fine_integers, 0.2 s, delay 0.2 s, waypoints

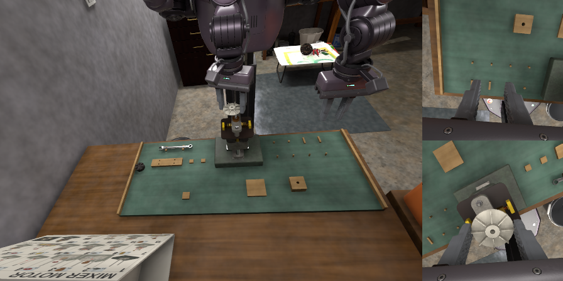R 409 -36 246, 0 -1 -100, -34 -94 0, 53. L 451 227 230, 0 0 -100, 3 -100 0, 30. Base. Camera 879 -22 623, -66 -13 -74, -6 99 -13
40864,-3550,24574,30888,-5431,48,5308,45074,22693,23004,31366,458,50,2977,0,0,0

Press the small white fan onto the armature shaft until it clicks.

39745,-2492,23114,30944,-5024,36,4621,45120,22631,22992,31392,481,28,2977,51,4,3
